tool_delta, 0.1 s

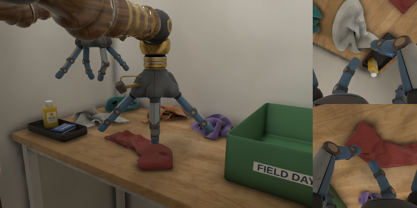R -3 255 670, 0 100 0, 4 0 100, 32, tips 0 -25 179, 146 0 158, 0 26 179, -146 0 158. L -231 140 993, 0 100 0, 69 1 -72, 41, tips 0 30 179, 146 0 158, 0 -30 179, -144 0 160. Base. Camera 339, 0 25 97, 100 0 0

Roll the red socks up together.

R500508508502500500501i501500500m500500500r500500500 L500500500500500500499t500500500i500500500m500500500r497500497 B500500500
